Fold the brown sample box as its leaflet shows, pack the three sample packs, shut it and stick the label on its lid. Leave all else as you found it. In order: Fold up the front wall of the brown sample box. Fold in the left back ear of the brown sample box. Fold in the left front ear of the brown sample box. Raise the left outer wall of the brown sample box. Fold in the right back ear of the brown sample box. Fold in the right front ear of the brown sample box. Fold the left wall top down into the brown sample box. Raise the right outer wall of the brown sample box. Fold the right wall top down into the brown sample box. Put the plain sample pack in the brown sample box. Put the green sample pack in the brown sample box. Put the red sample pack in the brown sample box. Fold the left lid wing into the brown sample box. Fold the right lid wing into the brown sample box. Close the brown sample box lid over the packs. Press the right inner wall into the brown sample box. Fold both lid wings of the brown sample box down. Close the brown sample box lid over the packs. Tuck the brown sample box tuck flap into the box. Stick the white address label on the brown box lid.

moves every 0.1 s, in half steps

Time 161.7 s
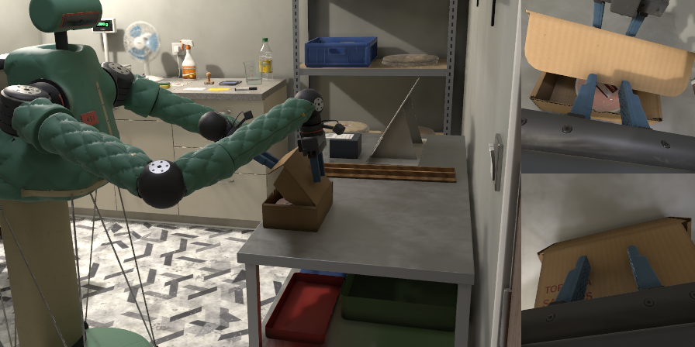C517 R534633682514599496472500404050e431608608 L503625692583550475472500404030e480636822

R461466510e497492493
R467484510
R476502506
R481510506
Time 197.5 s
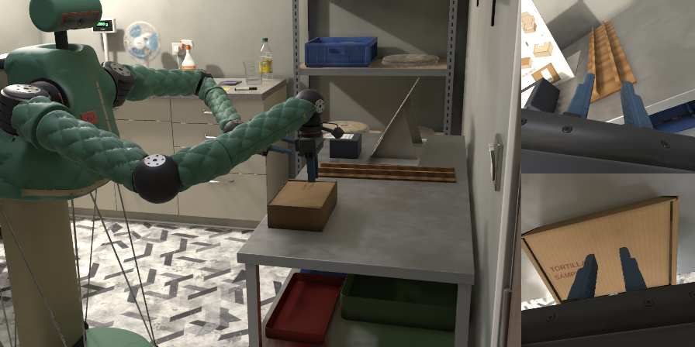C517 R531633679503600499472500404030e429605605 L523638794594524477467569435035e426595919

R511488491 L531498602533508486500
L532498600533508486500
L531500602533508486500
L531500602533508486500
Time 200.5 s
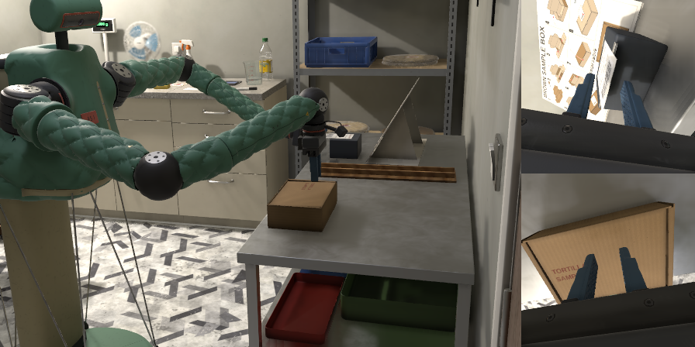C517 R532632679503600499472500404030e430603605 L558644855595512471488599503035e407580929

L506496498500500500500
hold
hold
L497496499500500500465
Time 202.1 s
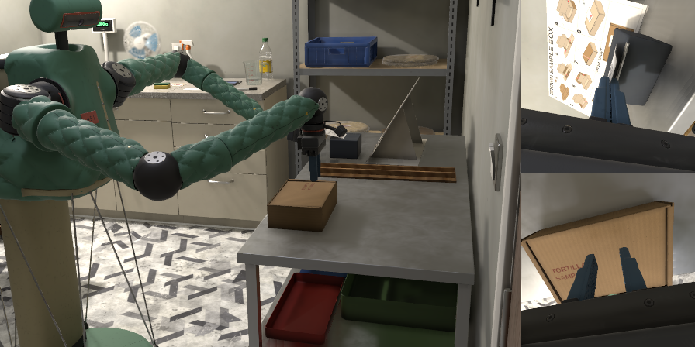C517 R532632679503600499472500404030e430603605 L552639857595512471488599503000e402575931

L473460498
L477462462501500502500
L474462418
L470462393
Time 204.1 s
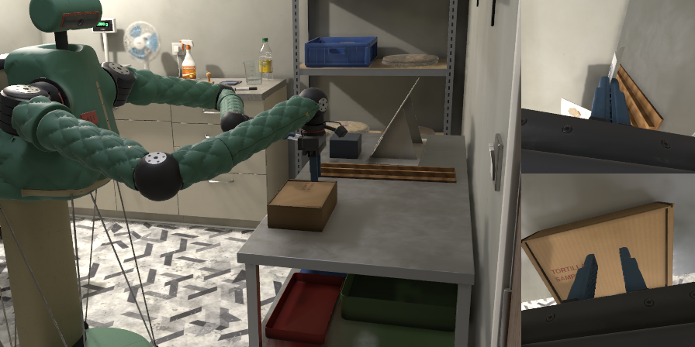C517 R532633679503600499472500404030e430603605 L521620758594518471483598505000e450608898

L466492390501500502500
L466492389
L467494392
L466496390500498500500e566544379
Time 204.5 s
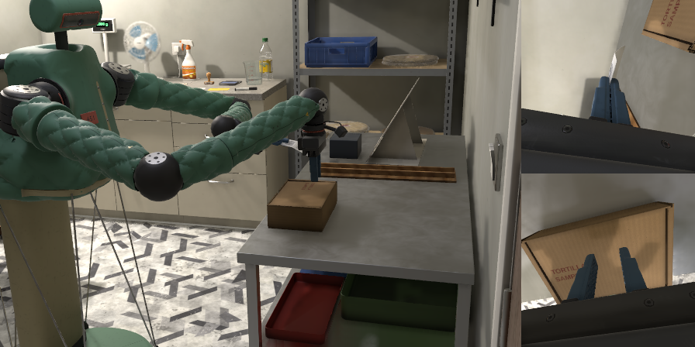C517 R532633679503600499472500404030e430603605 L514620733594519471482598505000e466619876

L466500390501498502500e560538376
L466506389501500502500e551538376
L466514389e541542376
L466518390e533540377
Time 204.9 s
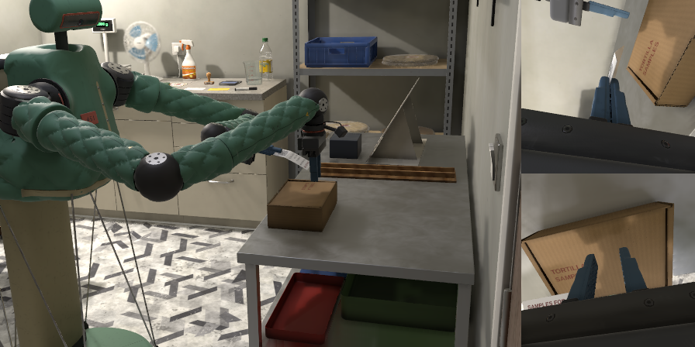C517 R532633679503600499472500404030e430603605 L508622710594520472481598506000e477626850

L467520392501500502500e525536376
L467524392e518536379
L468522400501500502500e512532391
L478512438
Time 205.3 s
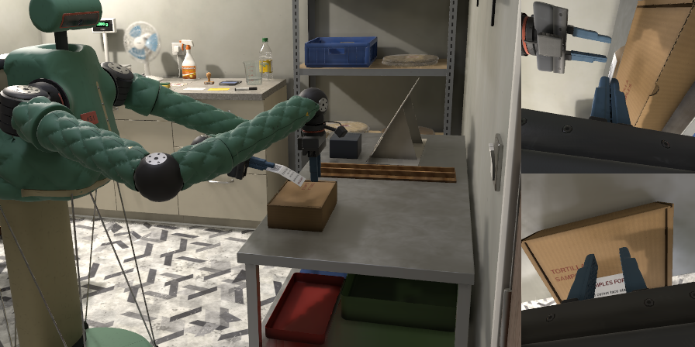C517 R532633678503600499472500404030e430603605 L501627688594521472480598506000e481633825

L490502476
hold
hold
hold
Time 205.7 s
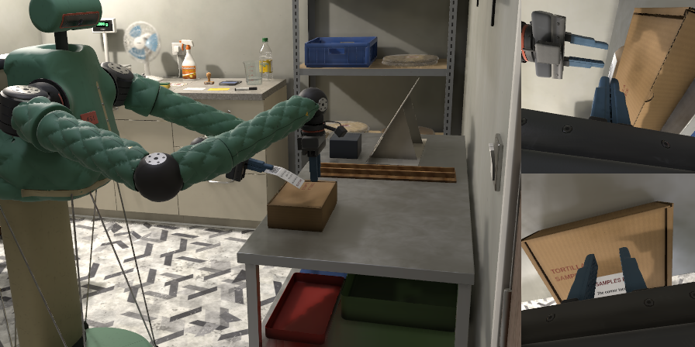C517 R532632678503600499472500404030e430603605 L501627687594521472480598506000e481634822

hold
L498498501
L499500503
hold
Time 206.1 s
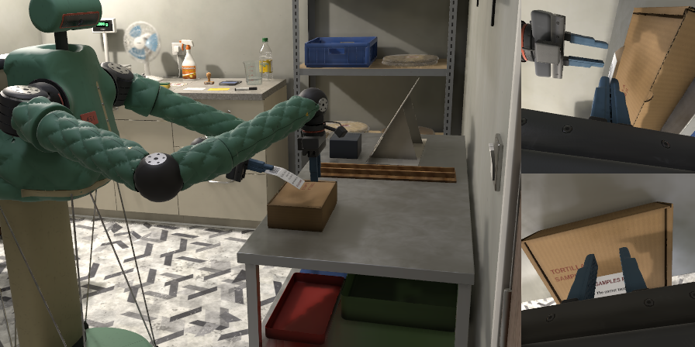C517 R532633678503600499472500404030e430603605 L501628687594521472480598506000e481634822

hold
hold
L519498494
R497498499 L539502485
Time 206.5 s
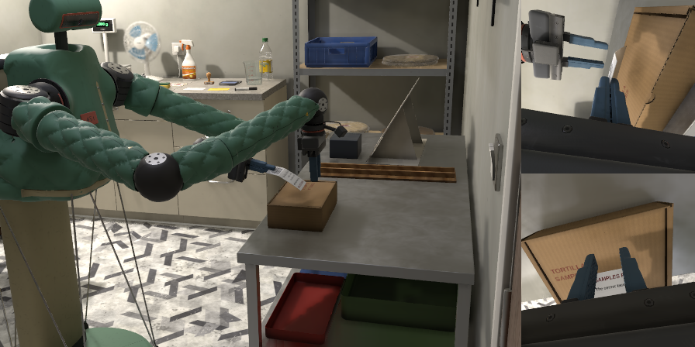C517 R532633678503600499472500404030e430603605 L504628686594521472480598506000e481634822

L548506484499502498500
L541514485498502494500
R496496502 L537524489496502491500e496506506
L525532492497500488500e494510502
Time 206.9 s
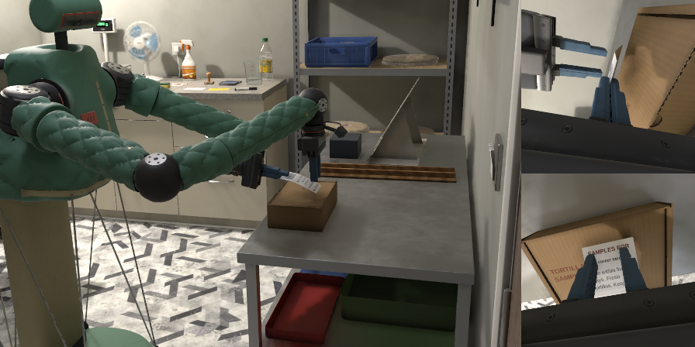C517 R532633678503600499472500404030e430603605 L513632683594517471484599505000e481635822

L510528498
L497524499498500496500
L492518501
R498502501 L491518504
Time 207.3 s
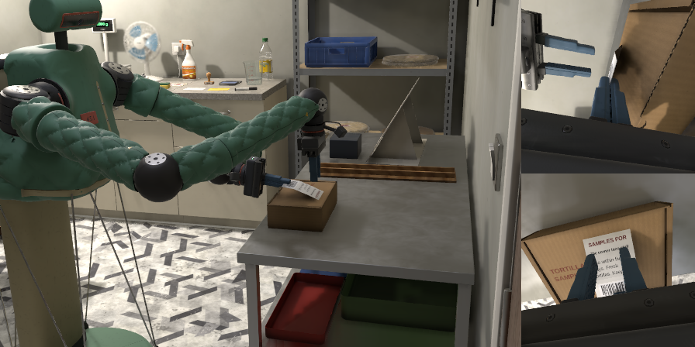C517 R531633678503600499472500404030e430603605 L513638683595514471487599504000e480637823

R500534500 L493518503
R502564499 L493518503
R502566499 L494512501
R502544499
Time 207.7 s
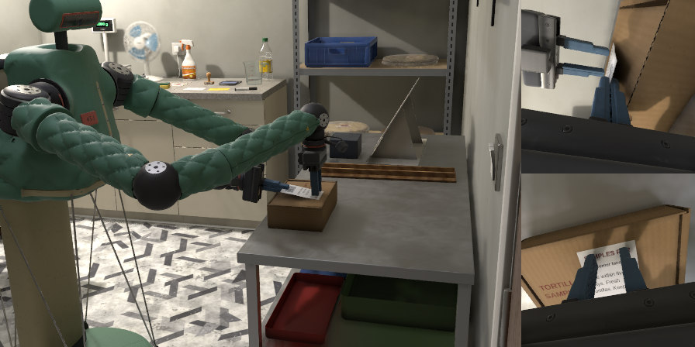C517 R532643678503600499472500404030e429608606 L512641684595514471487599504000e478640824

R498518501
L498494501500500500514
L498490501
L498488501
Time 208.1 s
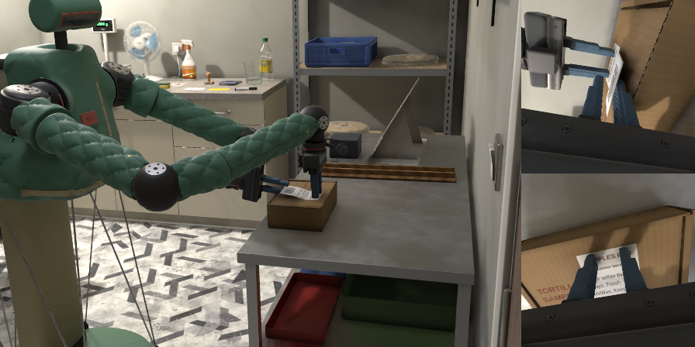C517 R532645678504600499472500404030e429609606 L512641684595514471487599504014e478639823

hold
L496494502
L484494504
R496502502 L471492508e501500502
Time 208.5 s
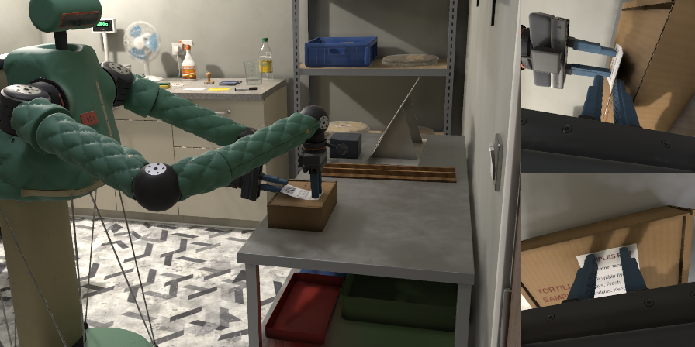C517 R532645678503600499472500404030e429609606 L510640684595514471487599504014e478639824

R494490502 L465492510
R488478503 L466490517500500500526
R469478509e498494494 L469486550
R453490513 L475476585
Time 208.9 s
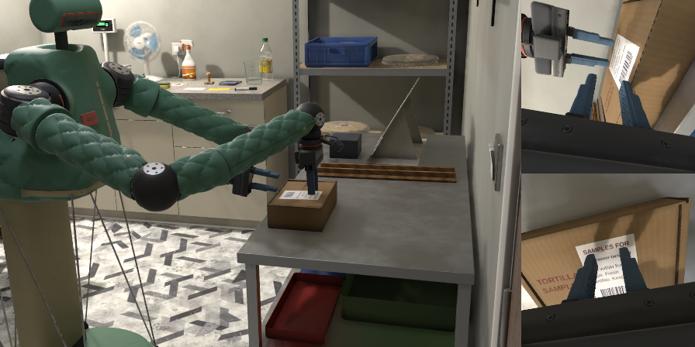C517 R528643679504600499472500404030e428608604 L504638692595514471486599504040e478639828

R463510511 L479472603e484478600
R485524506 L480474606e481472604
R499520503 L481476604e477470603
R500504500 L483476598e471472599
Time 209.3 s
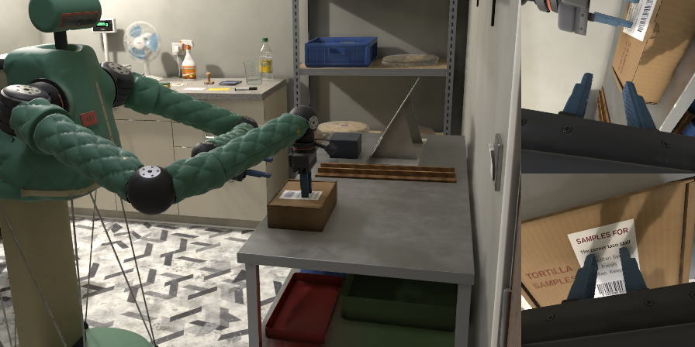C517 R525645680503600499472500404030e426610603 L500632714595514471486599504040e474634849

R498490501 L489484561e481482562
R490478502
R470478506
R454490509
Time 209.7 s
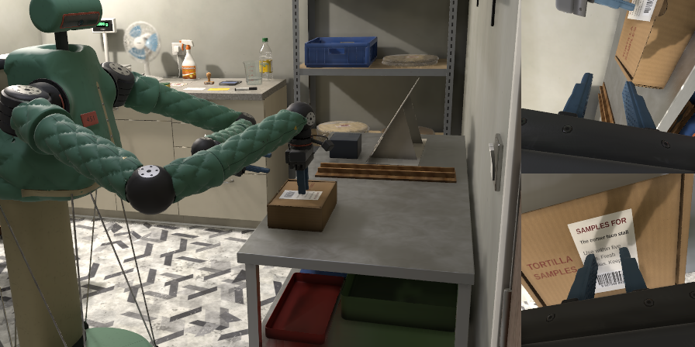C517 R522643681503600499472500404030e425610602 L500631719595514471486599504040e471631857

R462512508
R484522503 L496496500
R496518502
R498504501
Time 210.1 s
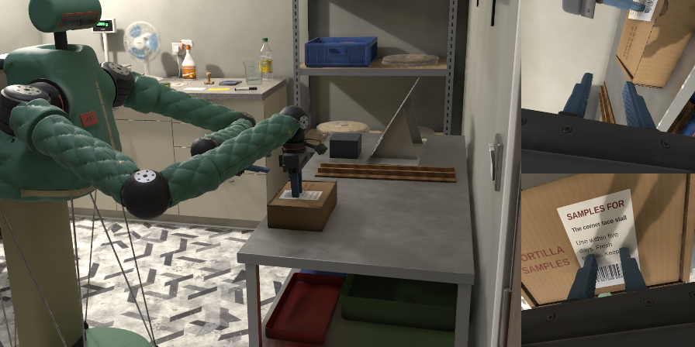C517 R518645682504600499472500404030e423612600 L499631719595514471486599504040e471631858

R496490502
R490478502
R471478508
R453492511e489502489
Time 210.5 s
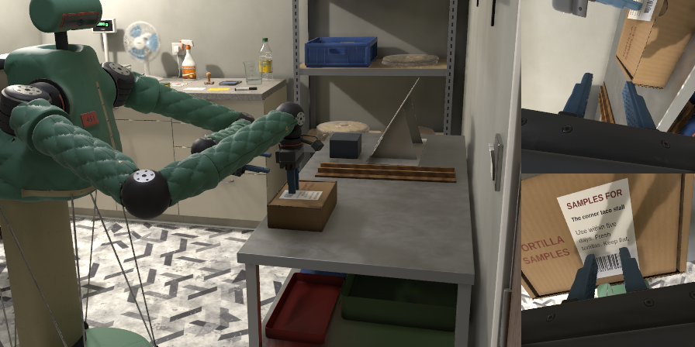C517 R515643684504600499472500404030e423612599 L499631719595514471486599504040e471631857

R463512509
R486522502
R497520499
hold
hold
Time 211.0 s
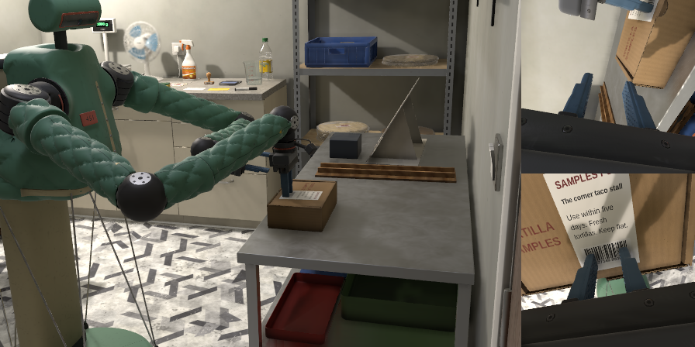C517 R511646684503600499472500404030e421613598 L499631719595514471486599504040e471631857

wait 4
L497496497
hold
hold
hold
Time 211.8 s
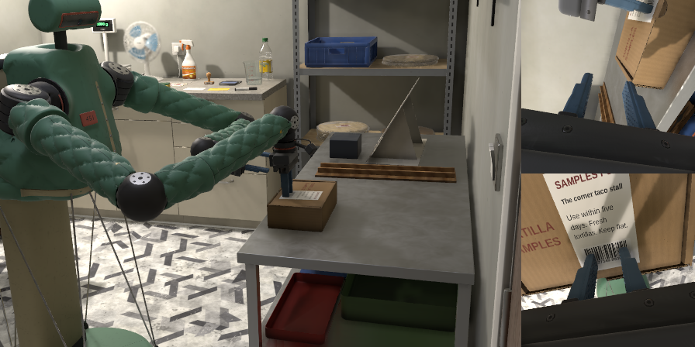C517 R511646684503600499472500404030e421613598 L499631719595514471486599504040e471631857

R493464494
R482426488500500500510e503456486
R458414472e484424457
R435432456e461426438 L496496500
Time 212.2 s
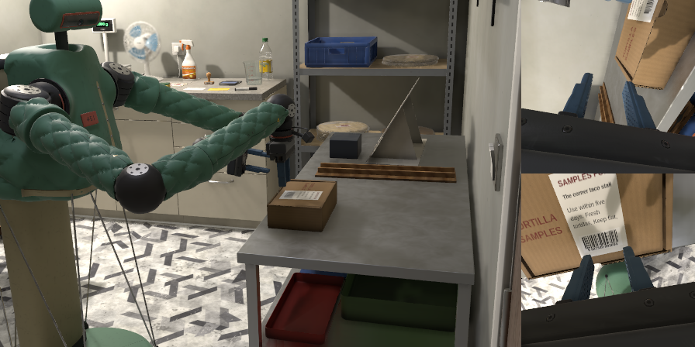C517 R508635682503600499472500404040e419604593 L499631719595514471486599504040e471631857

R424444443e447452438
R421450442e440474441
R421454442e438486446
R429456445500500500500e439472448
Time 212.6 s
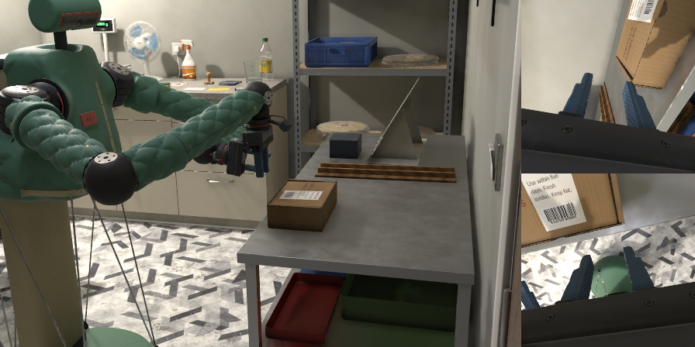C517 R492625670504600499472500404040e406596580 L499631719595514471486599504040e471631857

R454474468e463474468
R479486487
hold
hold
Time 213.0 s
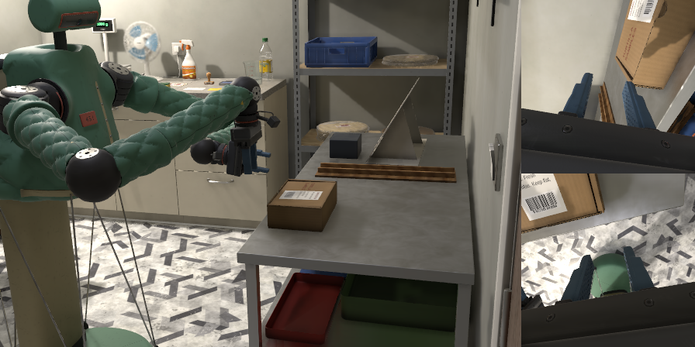C517 R486621665504600499472500404040e401592575 L499631719595514471486599504040e471631857

hold
hold
hold
R499498503
R499498503
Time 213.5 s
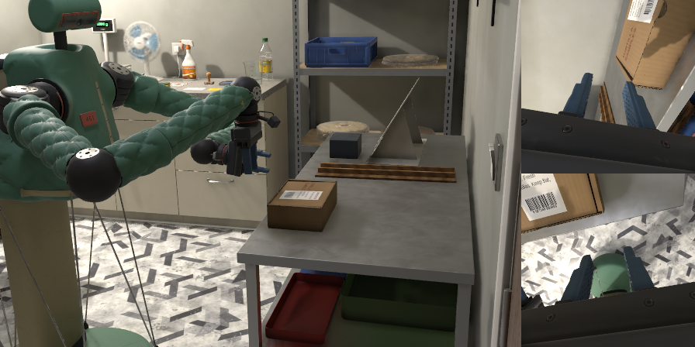C517 R486621666504600499472500404040e401592575 L499631718595514471486599504040e471631857

hold
hold
hold
hold
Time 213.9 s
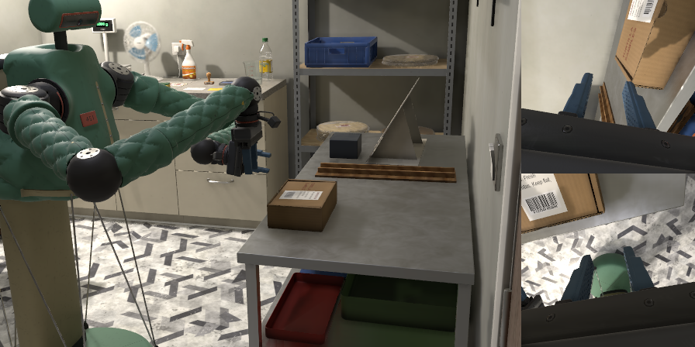C517 R486622666504600499472500404040e401592575 L499631719595514471486599504040e471631857

hold
hold
hold
hold
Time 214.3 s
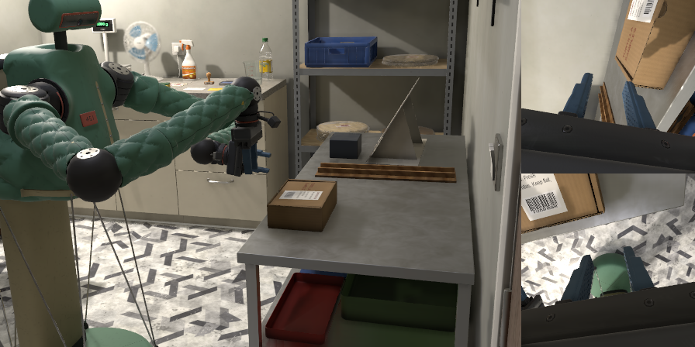C517 R486621666504600499472500404040e401592575 L499631719595514471486599504040e471631857

done
